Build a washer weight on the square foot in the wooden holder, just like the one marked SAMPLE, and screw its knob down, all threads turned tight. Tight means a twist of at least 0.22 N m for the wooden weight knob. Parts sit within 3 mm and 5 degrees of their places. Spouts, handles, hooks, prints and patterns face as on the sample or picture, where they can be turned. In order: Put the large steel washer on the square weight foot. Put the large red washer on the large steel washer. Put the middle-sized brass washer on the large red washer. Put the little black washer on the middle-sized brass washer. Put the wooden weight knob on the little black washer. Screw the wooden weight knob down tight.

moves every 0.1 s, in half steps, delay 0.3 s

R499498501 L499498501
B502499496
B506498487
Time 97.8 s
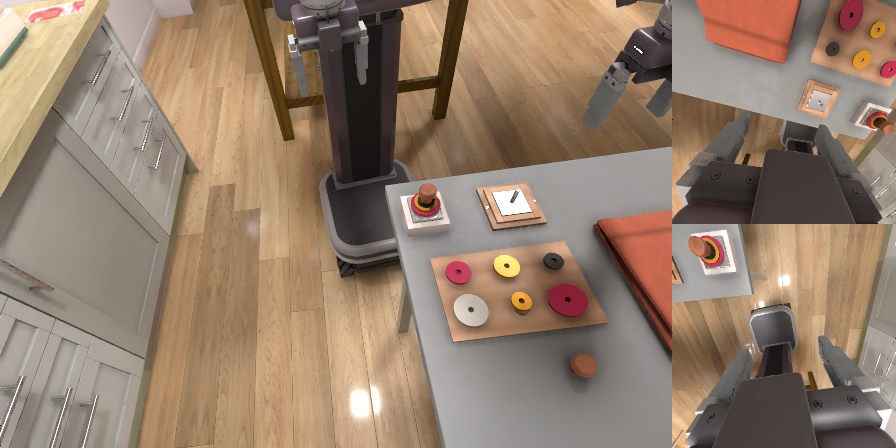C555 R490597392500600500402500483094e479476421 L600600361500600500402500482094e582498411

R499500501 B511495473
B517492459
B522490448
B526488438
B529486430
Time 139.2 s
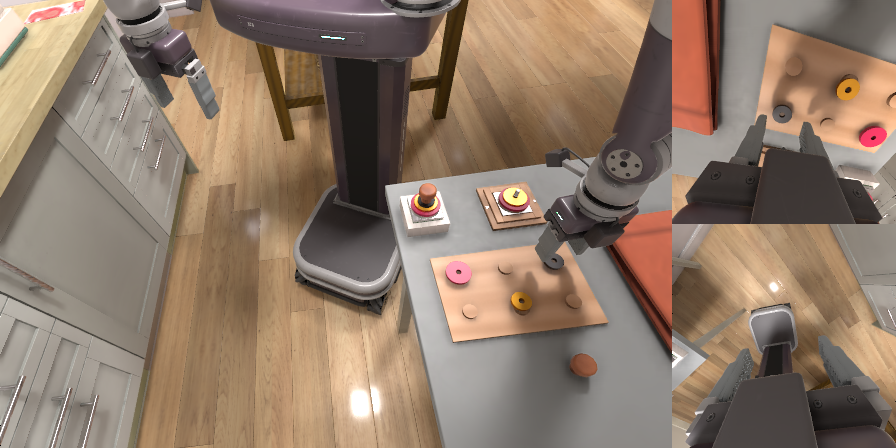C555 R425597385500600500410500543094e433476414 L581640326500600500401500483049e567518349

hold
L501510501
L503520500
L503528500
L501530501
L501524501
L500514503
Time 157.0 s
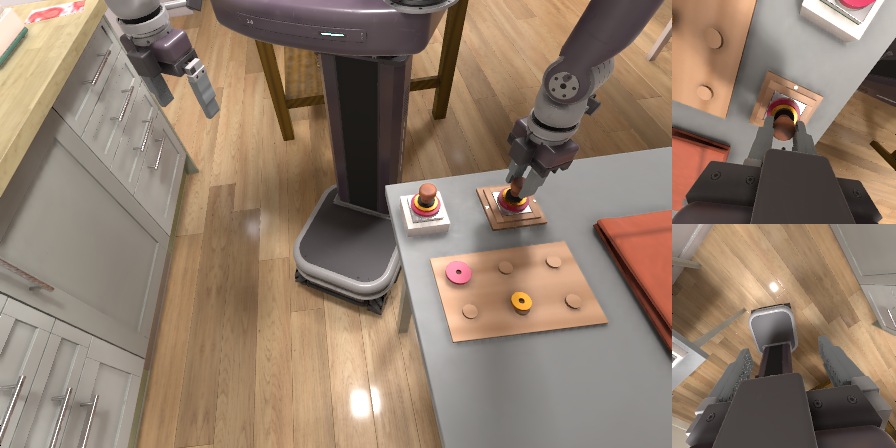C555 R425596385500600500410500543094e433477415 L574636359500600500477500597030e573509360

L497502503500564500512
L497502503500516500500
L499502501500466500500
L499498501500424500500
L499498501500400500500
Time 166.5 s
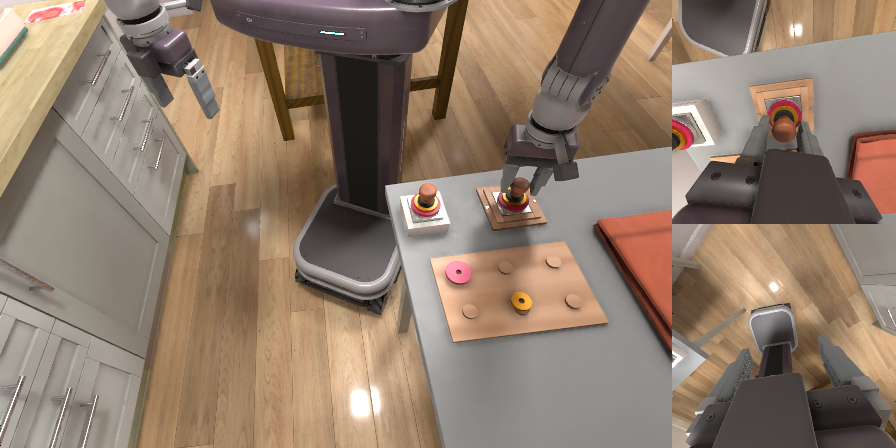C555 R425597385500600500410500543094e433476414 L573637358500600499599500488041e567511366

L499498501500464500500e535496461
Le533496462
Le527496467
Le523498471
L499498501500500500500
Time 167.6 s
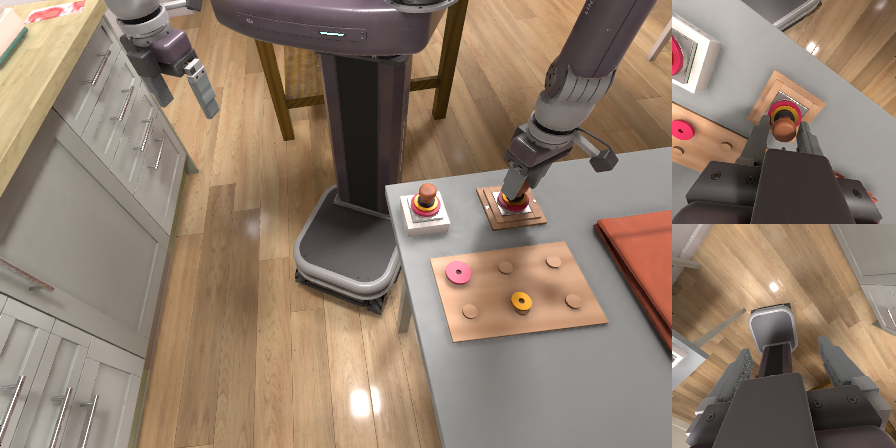C555 R425597385500600500410500543094e433477415 L574637358499600499589501545038e569510364

L501498499497614503500
L501500499497614503500
L501500499499614501500
L501500499499614501500
L503500497499614501500
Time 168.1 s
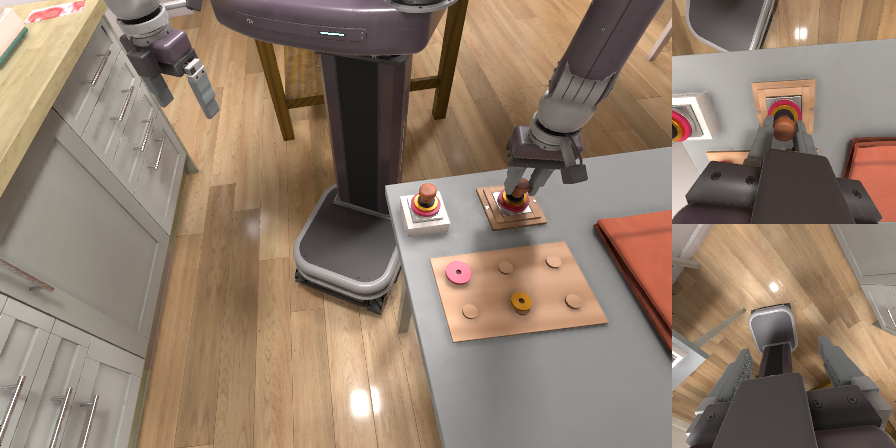C555 R425597385500600500410500543094e433477415 L573637357497600501597503474030e571510362

L503500497500616500500
L503500497500616500500
L504500496499616501500
L504500496499616501500
L504500496500616500500
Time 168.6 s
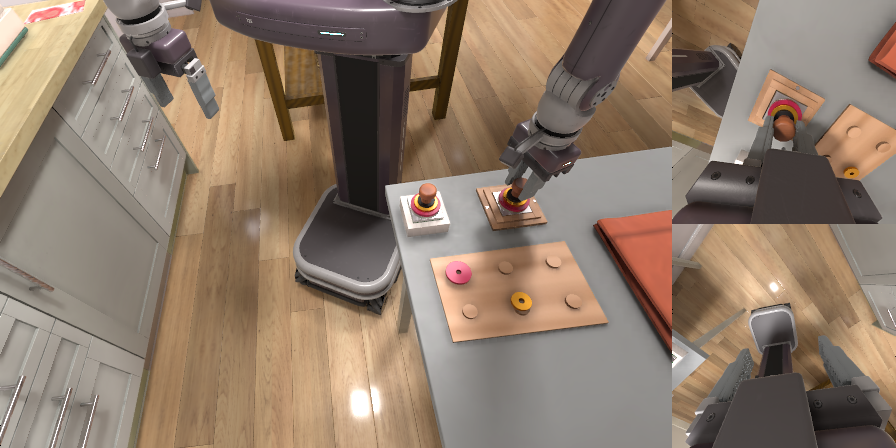C555 R425597385500600500410500543094e433477415 L573637358498600503528503404030e570510361

L506500495499614499500
L505500493497614500500
L505500493497614500500
L506500492499614499500e497502503
L505500490499616499500
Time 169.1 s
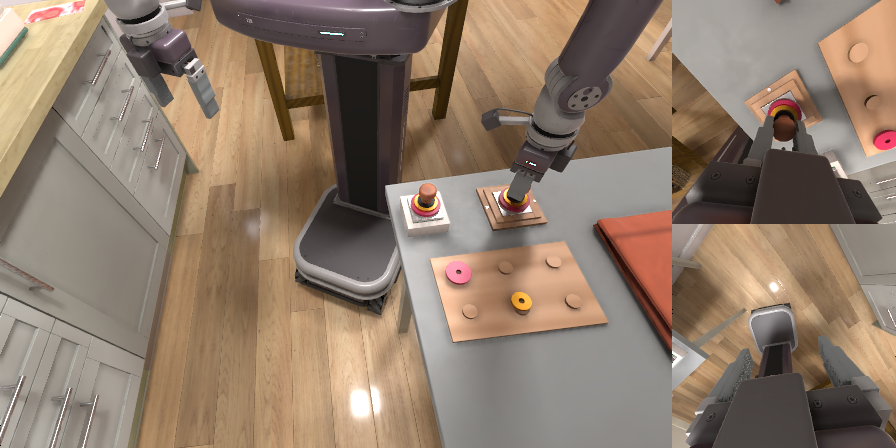C555 R425597385500600500410500543094e433477415 L573637358501600503432503427030e570510360

L505500490497614497500
L503500489496616498500
L503500489496614498500
L502500487496616498500
L502500487495616497500
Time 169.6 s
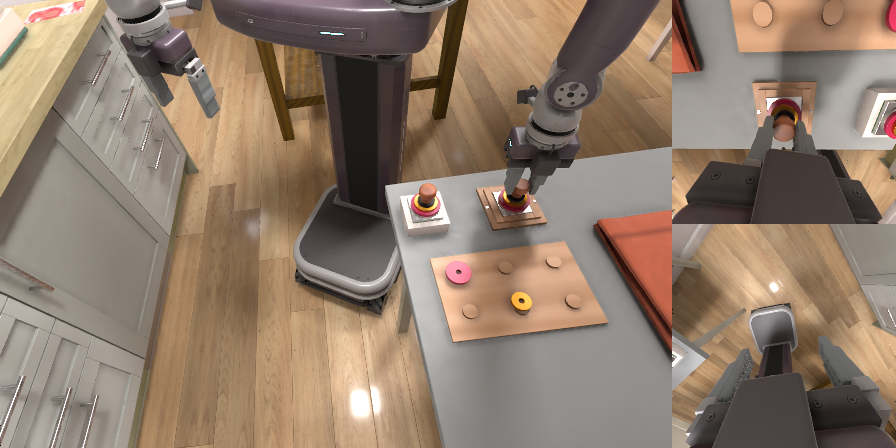C555 R425596386500600500410500543094e433477415 L574637359501600501402501521030e570510361

L501500489495616497500
L501500489493616498500
L499500487493614498500
L499500487493612498500
L499500490490590498500
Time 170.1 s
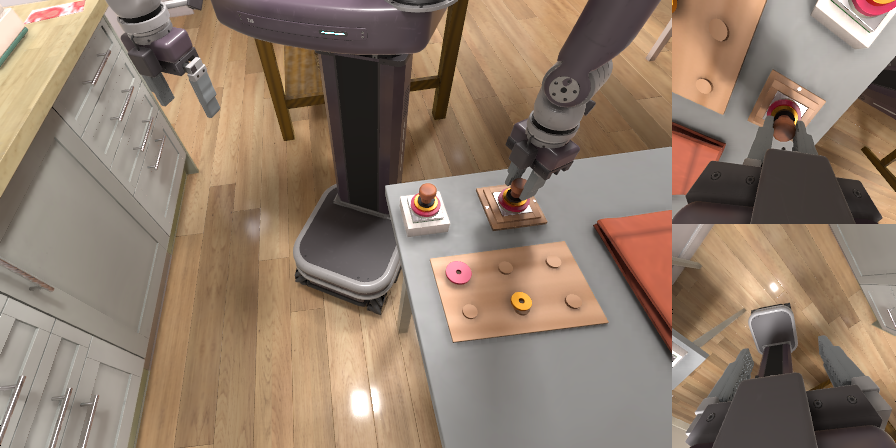C555 R426596386500600500410500543094e433477415 L574637359500600500468500595030e571510362

L499500490489562499511
L499500490493514498500
Re501500501 L496500498497466500500e509500492
L497500500497424500500
L497500500497398500500
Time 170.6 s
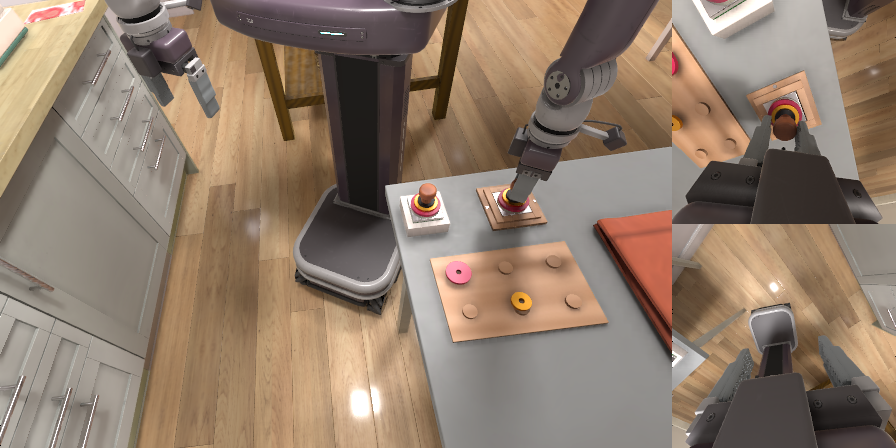C555 R425596386500600500410500543094e433477415 L574637357499600499551501586041e570510363

L497502500497386500500
L499502499499384499500
L500500497499384499500
L500500497499384499500
L501500499499382499500
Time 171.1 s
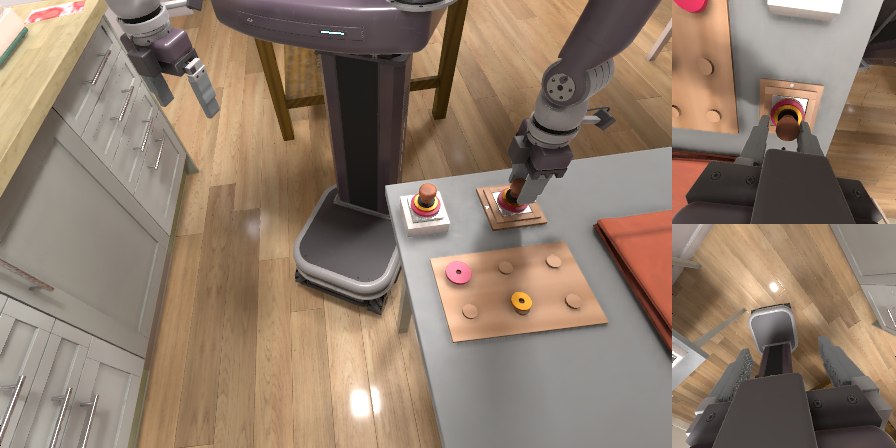C555 R425596385500600500410500543094e433477415 L574637357501600498488502599041e571510361

L501500499499382499500
L501500501500384500500
L500498503500386500500
L500498503499388499500
L500498503499388499500
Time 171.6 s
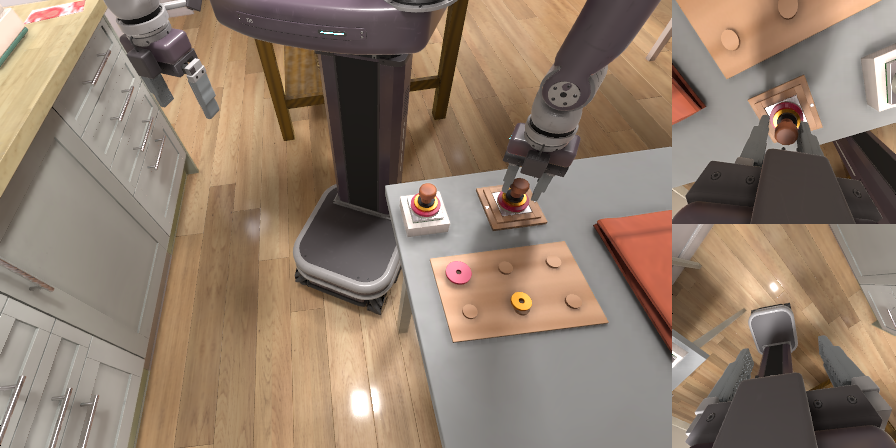C555 R425597385500600500410500543094e433477415 L574637357503600500408503539041e570510360

L498498504500386500500
L497498503500386500500
L497498503500386500500
L499498501499386499500
L498498504499386499500
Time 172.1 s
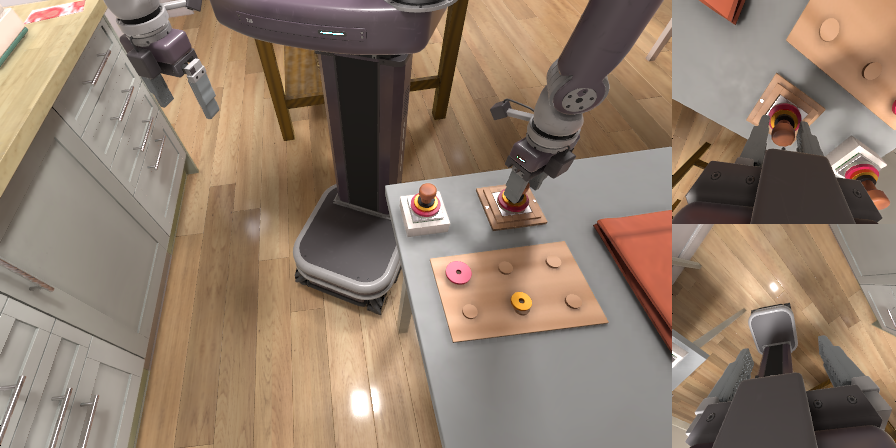C555 R425596385500600500410500543094e433477415 L574637357502600502419503441041e569511360

L498498504499386499500
L497498503500388500500
L499498501500388500500
L499498501500388500500
L499498501499388499500
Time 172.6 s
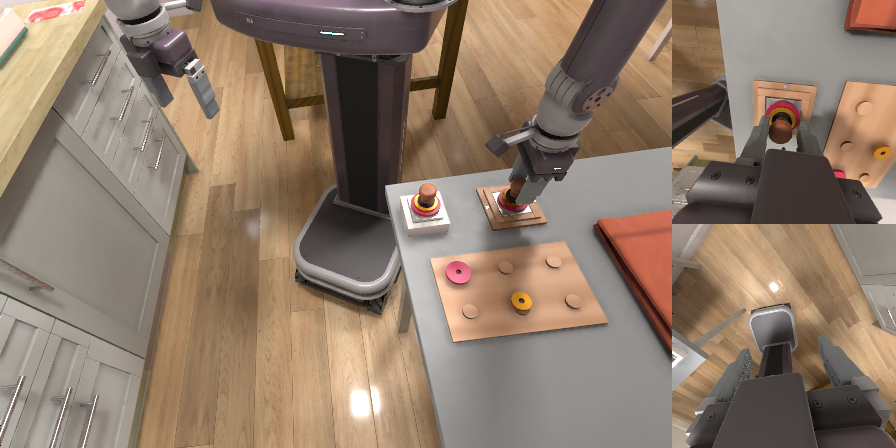C555 R425597385500600500410500543094e433477415 L574637357499600503510503401041e570511361

L497498503500388497500
L497496503501388499500
L497496500500386500500
L499498501499390499500
L499500501500412497500
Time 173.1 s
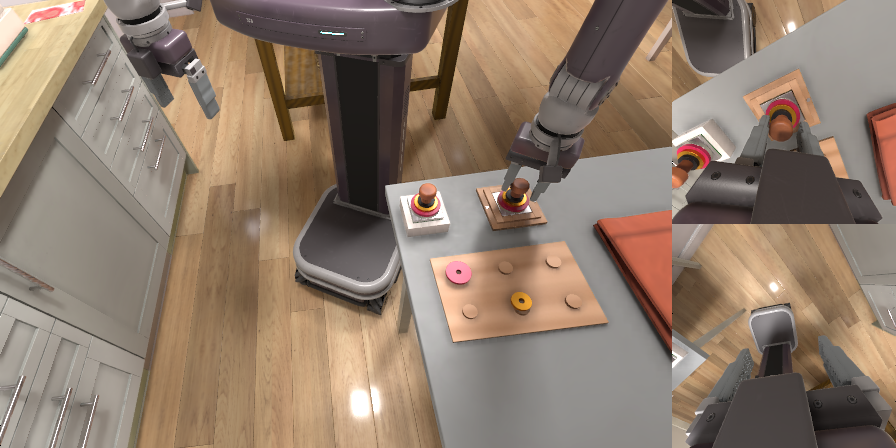C555 R425596385500600500410500543094e433477415 L574638357497600501590503457041e571511363

L499498501500436500500
L499498501500464500500
hold
hold
hold
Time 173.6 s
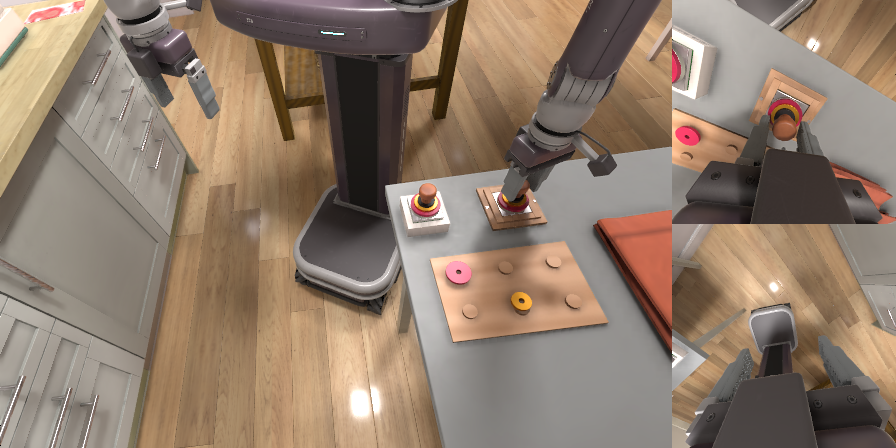C555 R425597385500600500410500543094e433477415 L574637357498600498591503542041e570511364

L497498503500524500460
L499498501500550500500
L500498503500580500500
L500498503499602501500
L500498503499612501500
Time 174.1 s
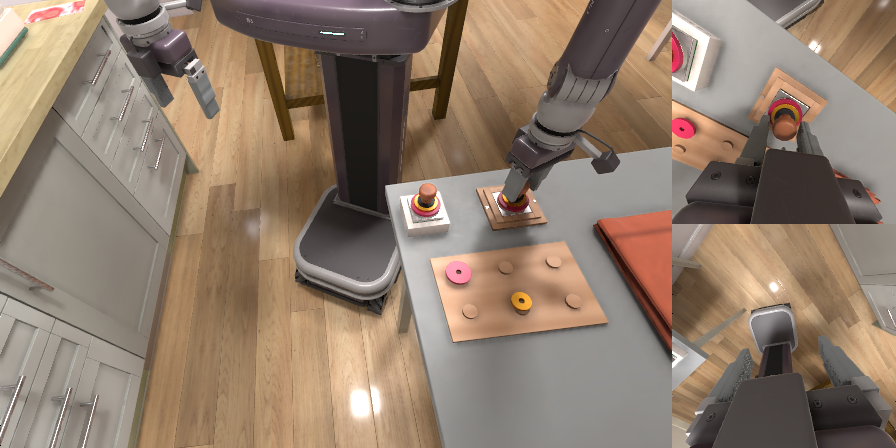C555 R425597385500600500410500543094e433477415 L574637357498600498591503541035e570511364

L501498501500614500500
L501498501500612500500
L503498500499612501500
L503498500500614500500
L504498499500612500500
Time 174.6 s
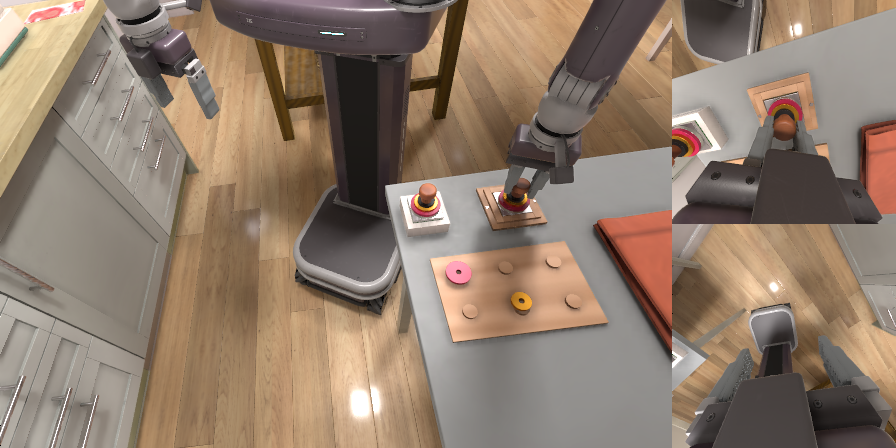C555 R425597385500600500410500543094e433477415 L573637357497600501590503456030e571511362

L506500497500612500500
L507500496499612499500
L506500495499614499500
L507500493499612499500
L506500492497612500500e494500503
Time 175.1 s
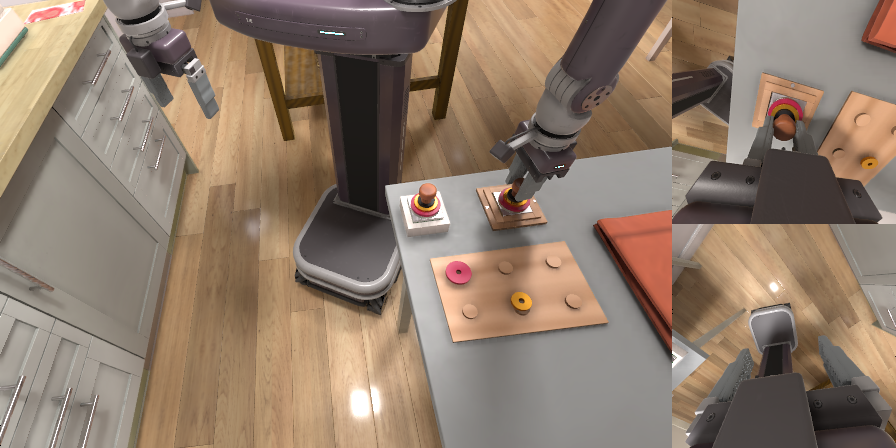C555 R425597385500600500410500543094e433477415 L573637358498600503508503400030e571511361

Re499498499 L508500490497614500500e493500507
L506500489497614500500e493502507
L505500488497614500500e495500507
L505500488497614500500e495500507
L504500486497612500500e498500507
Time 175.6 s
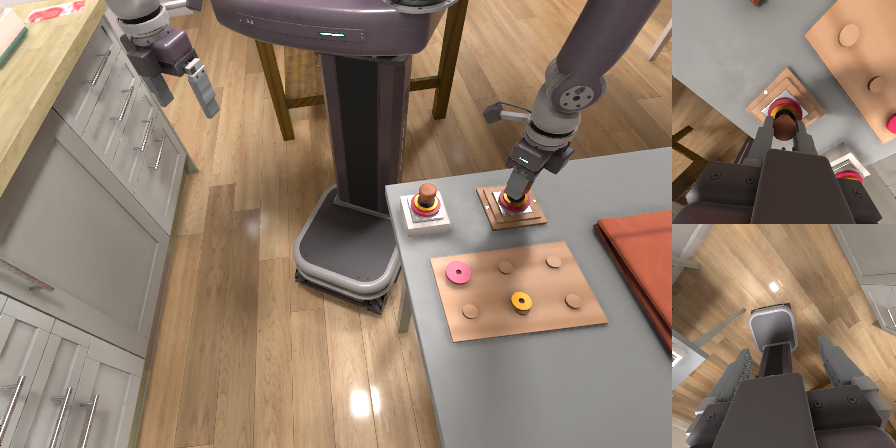C555 R425596386500600500410500543094e433477415 L573637359501600503419503442030e570511360

Re501498499 L502500485497612500500e501500501
L501500486497614500500
L499500484496614501500
L499500484496612501500
L499500487494612500500
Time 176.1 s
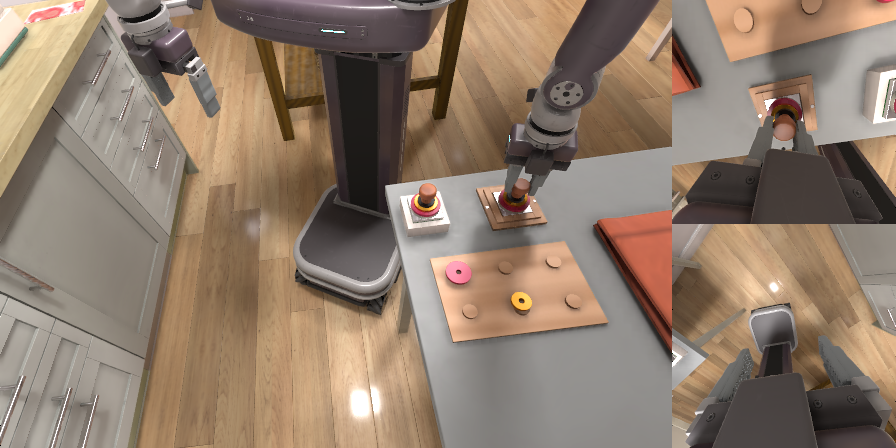C555 R426596386500600500410500543094e433476415 L574637359502600501408502540030e571511360

L499502487493612498500
L498502489493612498500
L498500489493610498500
L498500491493592498500
L498500491492562500511
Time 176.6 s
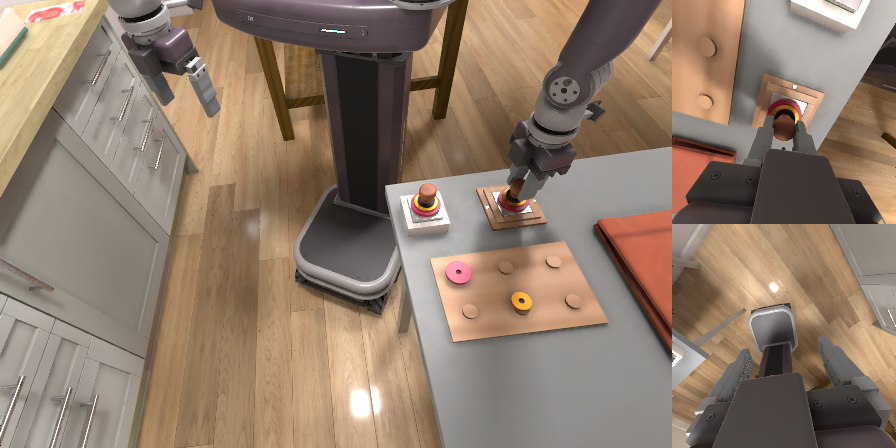C555 R426596386500600500410500543094e433476415 L574637358500600500488500599030e571511361

L498500491493512498500
L494502500494466500500
L499502499496426498500
L497502500497400500500
L499502499497388500500
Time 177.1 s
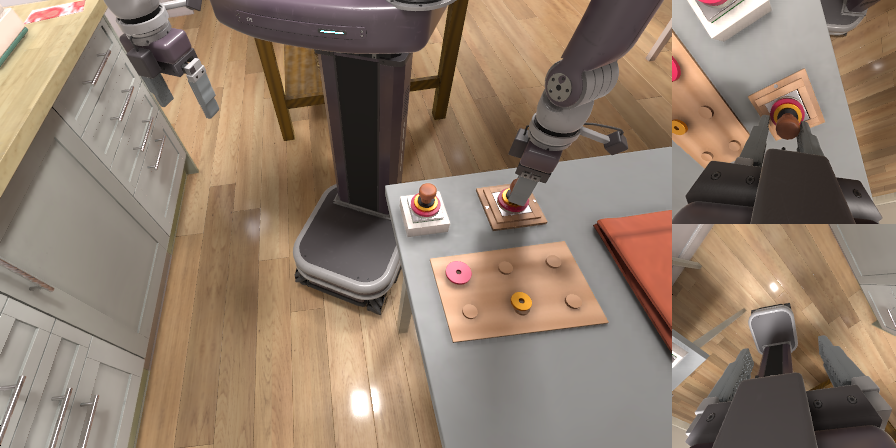C555 R425596385500600500410500543094e433476415 L574637357499600499550501587042e570511362

L499502499499386499500
Re501500501 L499500499500388500500e503502489
L500500497500386500500
L501500499499386499500
L503500500499384499500
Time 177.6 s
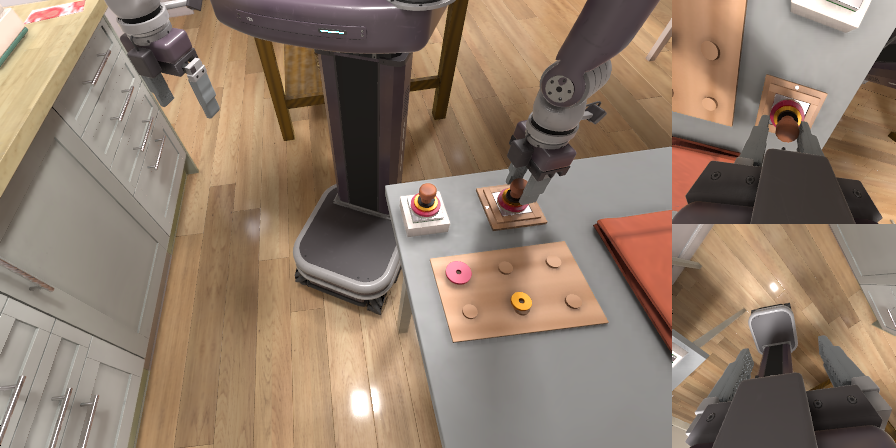C555 R425596385500600500410500543094e433476415 L574637357501600498471502596042e571511361

L503498500499386499500
L501498501499388499500
L500498503500390500500
L498498504500390500500
L497498503500390500500
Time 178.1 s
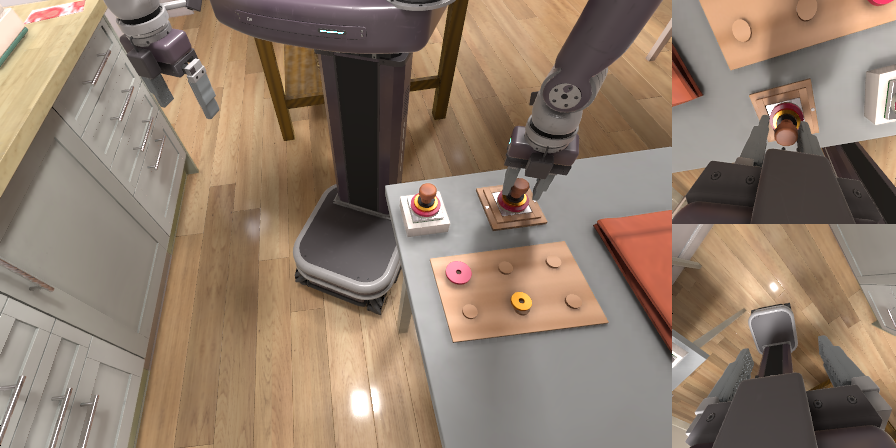C555 R425597385500600500410500543094e433477415 L574638357503600500403503525041e570511360

L497498503500390500500
L497498503499390499500
L498498504499392499500
L500498503500392500500
L498498504500392500500
